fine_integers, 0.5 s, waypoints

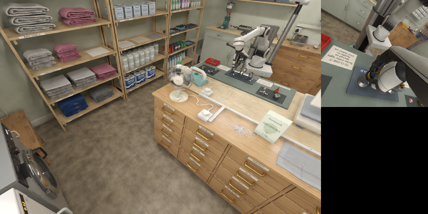R 513 -271 984, 0 -1 -100, -83 56 -1, 24, tips 21 44 176, 34 89 178, 9 89 178, -14 60 79, -31 60 72. Base. Camera 2167 -426 1662, -69 -29 -66, -40 91 2
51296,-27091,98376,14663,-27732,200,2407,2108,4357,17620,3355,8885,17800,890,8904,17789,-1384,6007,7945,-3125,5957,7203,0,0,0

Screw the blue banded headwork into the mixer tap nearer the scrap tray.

51296,-27058,98487,8363,-30313,47,927,2395,6444,17023,3178,7856,17490,851,7790,17388,-1401,6034,7926,-3033,5891,7254,-2,-5,-1
